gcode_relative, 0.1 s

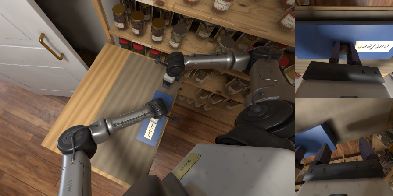R 354 -347 138, 0 0 -100, 28 -96 0, 79. L 262 -157 84, 0 0 -100, -26 97 0, 23. Base. Camera 199 -35 794, 23 -21 -95, -67 -74 0

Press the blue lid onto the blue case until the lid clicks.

T2 G91 G1 X0.7 Y-0.6 Z0.0 A0.0 B0.0 C0.0 S0.3
